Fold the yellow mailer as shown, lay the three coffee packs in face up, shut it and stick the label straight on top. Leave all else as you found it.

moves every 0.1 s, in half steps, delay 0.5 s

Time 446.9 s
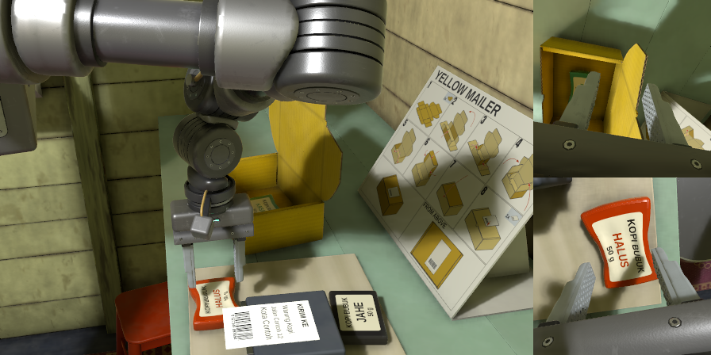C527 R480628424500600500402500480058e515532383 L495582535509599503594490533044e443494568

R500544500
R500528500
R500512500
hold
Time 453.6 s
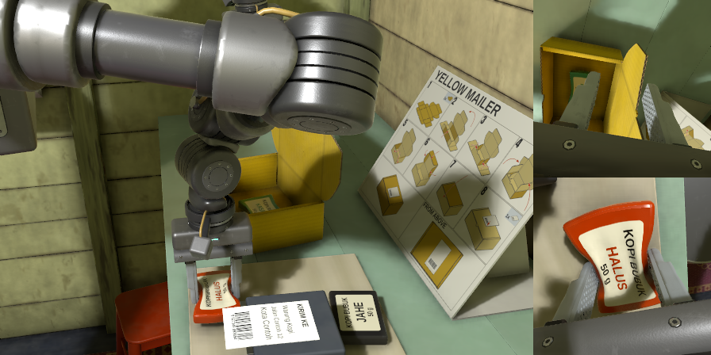C527 R479635424500600500402500482051e514539383 L495581535509599503594490533044e443494568

hold
hold
R498480500
R500456502
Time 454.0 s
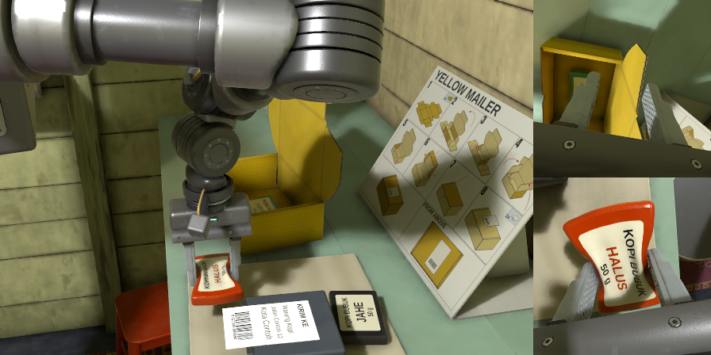C527 R479628424500600500402500482051e515532384 L495581535509599503594490533044e443494569

R504434518502500498500
R508430539502498498500
R513450569500496496500
R518480595499494494500
R522498608501492494500e492484593
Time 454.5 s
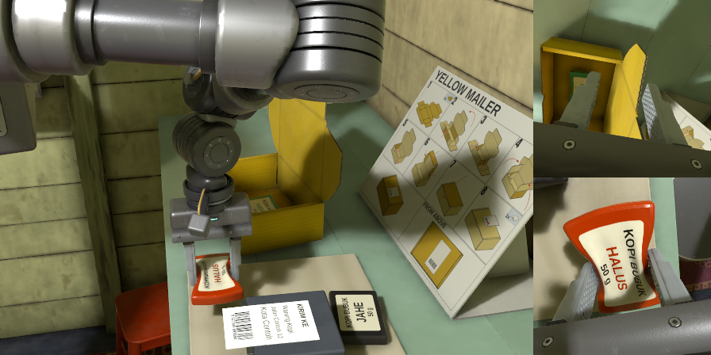C527 R479626424499600500402499482051e515530384 L495581535509599503594490533044e443494569

R524502608501492494500e487484590
R521500606503492494500
R522498608503492494500
R521500606503494494500
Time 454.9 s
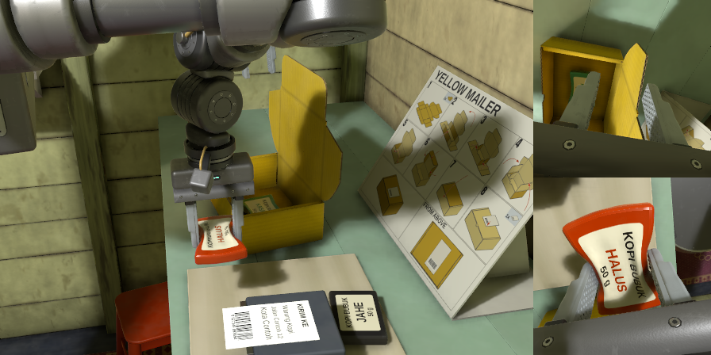C527 R481613432501600501402502481051e515519390 L495581535509599503594490533044e443493569

R521500606501494494500
R521502606501492494500
R521504606503492494500e468496574
R523516600504494496500e464506574
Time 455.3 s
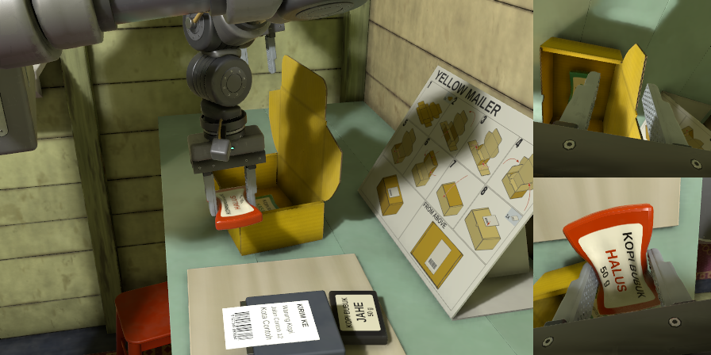C527 R486613454506600501403506475051e513516410 L496581536509599503594490533044e443493569

R523532588502494498500
R520562558500496502500
R517586528499498506500
R513586507499500506500
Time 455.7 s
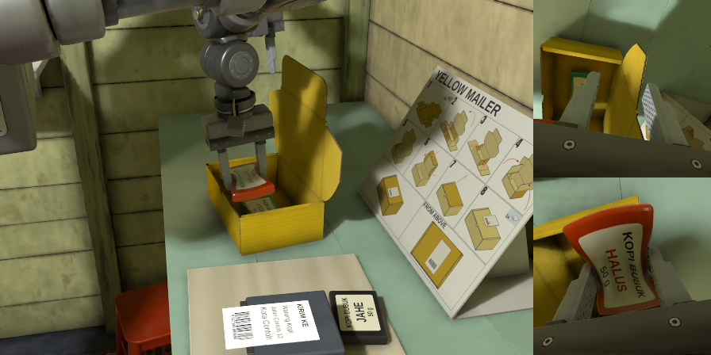C527 R490613476509600502405510470051e508517426 L495582535509599503594490533044e443493568

R508568499498500504500
R504548498
R500536500
R498520500
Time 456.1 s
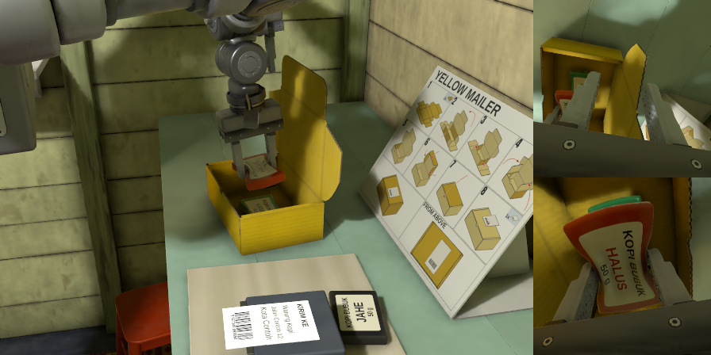C527 R495619494510599504406511467051e501522440 L495581536510599503594490533044e443494568

R500508500
hold
hold
R500502498500500500537
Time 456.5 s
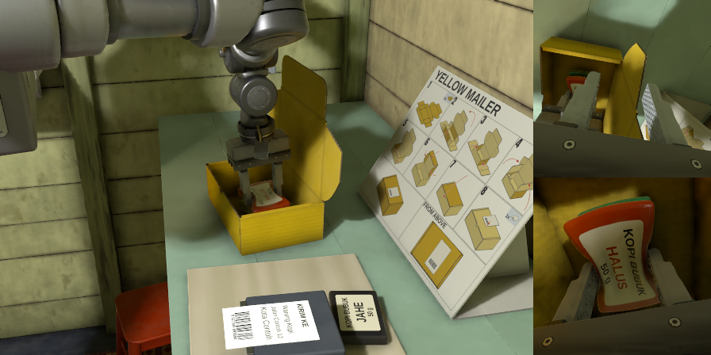C527 R497633495506600502406507466051e499534442 L496581535509599503594490533044e443494568

hold
hold
hold
hold
hold
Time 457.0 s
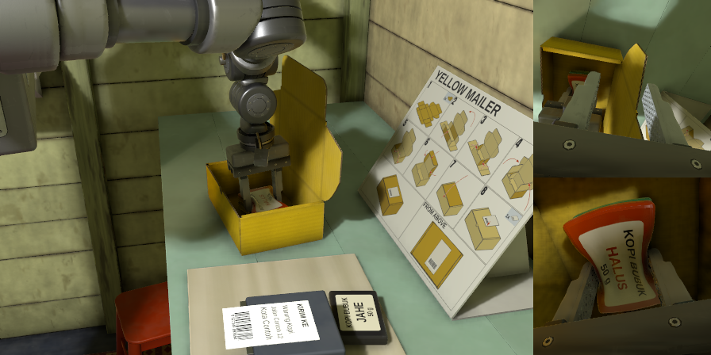C527 R497636495507600502406507466051e499535442 L495581535509599503594490533044e443494568

R500498500
R498480500
R498458500e506458495
R496432498e509440493
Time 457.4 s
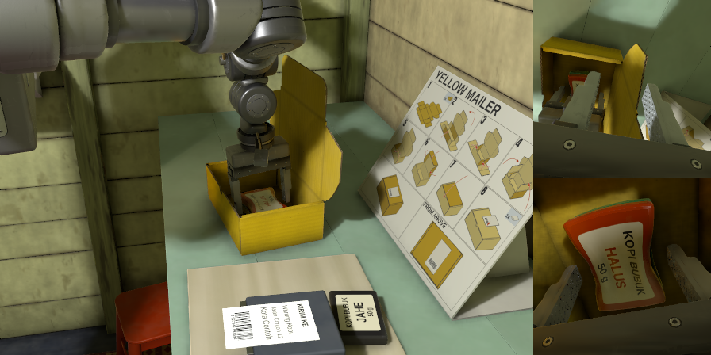C527 R497636495507600502406507466088e499535442 L495581535509599503594490533044e443494569

R495416492e514430482
R501420468500504502500e524432459
R512436438500508502500e533442436
R521466411498510502500
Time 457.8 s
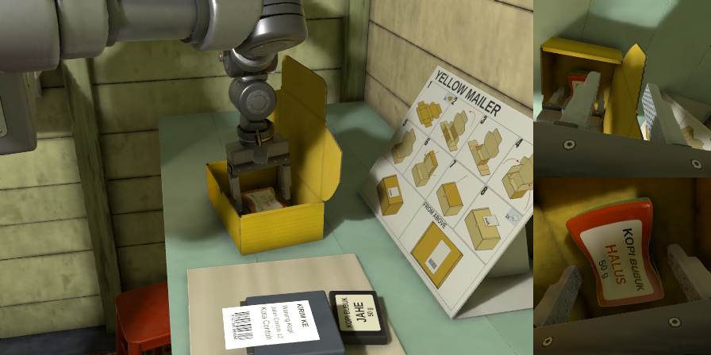C527 R496633495507600502406507466088e499534442 L495582536509599503594490533044e443494569

R525490399498510502500
R525500395498512504500
R525502395500512504500
R525502397500512502500
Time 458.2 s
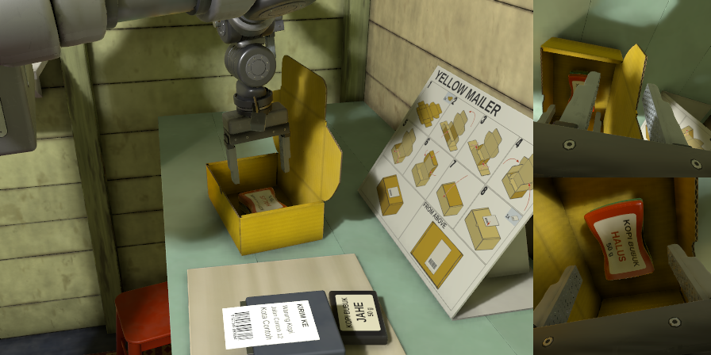C527 R496617491506600503406507468088e502522438 L495581536510599503594490533044e443494568

R527502395498512502500e519488399
R529500394498512502500e513484398
R533502398498512502500e508486401
R546504407498512502500
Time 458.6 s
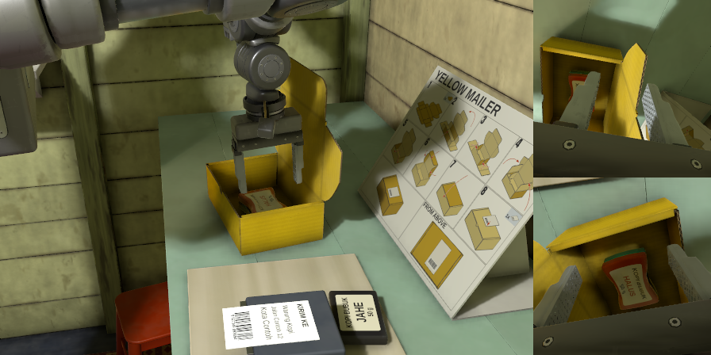C527 R501613471505600502403505476088e510518420 L496581535509599503594490533044e443494569

R561504415498512504500
R572504422498512504500
R576506423500512502507
R570510424500512500500
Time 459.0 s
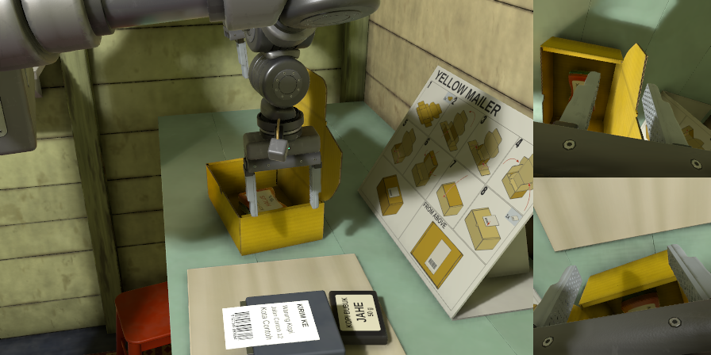C527 R507613449504600501401504484088e515517398 L495581535509599503594490533044e443494569

R560512421498510502500e490500441
R545514431498508502500e489496457
R531512446500508500500
R513510472
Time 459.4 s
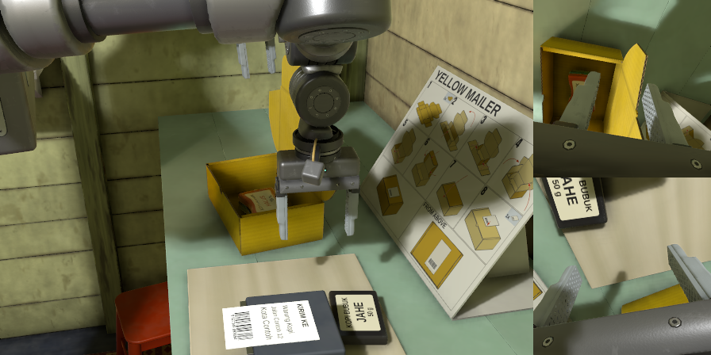C527 R520614431501600500400501493088e514517379 L495581535509599503594490533044e443494569

hold
R498502500
hold
R500504500
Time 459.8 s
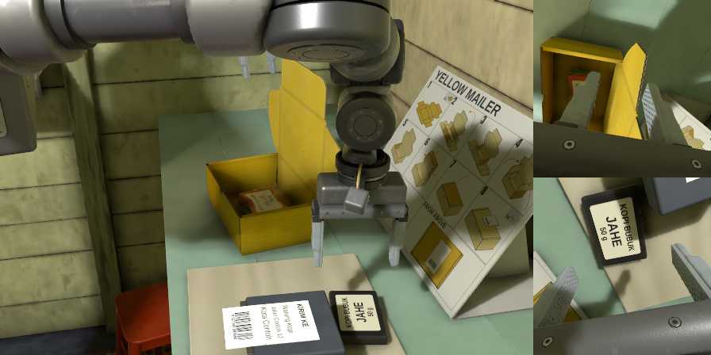C527 R531616416500600500400500499095e512518367 L495582535509599503594490533044e443494569

R500522504
R499542506
R497564508e508528519
R499574508
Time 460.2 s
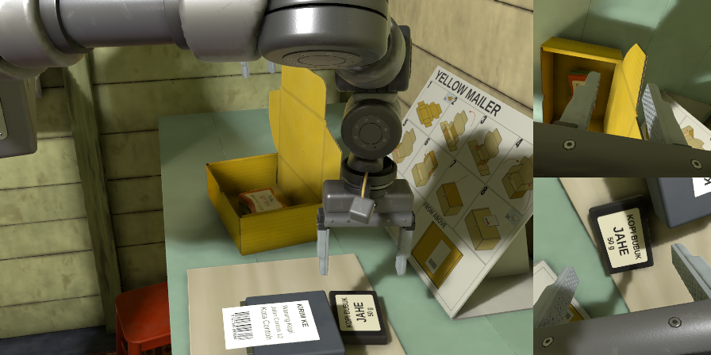C527 R532616414500600500400500501095e512518364 L495581535509599503594490533044e443494568

R499570506500500500500
R498562502
R500546500
R500538498
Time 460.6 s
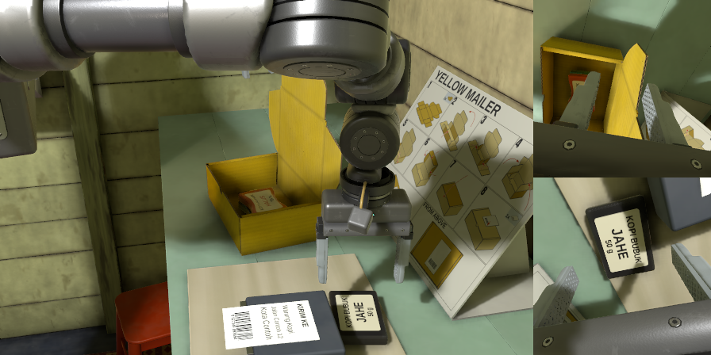C527 R532622415500600500400500501095e512521366 L495581535510599503594490533044e443494568

R500522500
hold
hold
R500500500500500500462
